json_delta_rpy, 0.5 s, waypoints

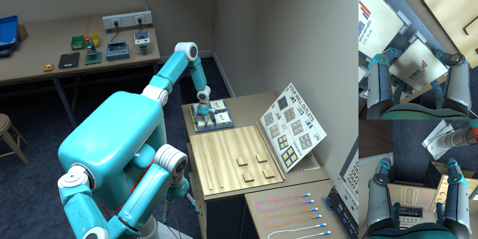R 382 -173 1314, 0 0 -100, 0 100 0, 126, tips 0 -73 123, 72 0 123, 0 72 123, -72 0 123. L 104 632 860, 0 0 -100, 60 -80 0, 83, tips 0 48 123, 49 0 123, 0 -49 123, -47 0 123. Base. Camera 682 -598 2170, -38 62 -69, 88 47 -7

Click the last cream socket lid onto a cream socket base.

{"right": {"position": {"x": -0.2, "y": 0.5, "z": 0.2}, "rotation": {"roll": 0.1, "pitch": -0.1, "yaw": 0.0}}, "left": {"position": {"x": -0.7, "y": -3.3, "z": 15.3}, "rotation": {"roll": -0.2, "pitch": 0.0, "yaw": -0.6}, "grip": 0.71, "thumb": {"thumb_x": 0.0, "thumb_y": 3.6, "thumb_z": 0.0}, "index": {"index_x": 2.6, "index_y": 0.0, "index_z": 0.1}, "middle": {"middle_x": 0.0, "middle_y": -2.5, "middle_z": 0.0}, "ring": {"ring_x": -3.7, "ring_y": 0.0, "ring_z": 0.0}}, "base": {"forward": 0.9, "left": 0.2, "turn_left": 0.0}}
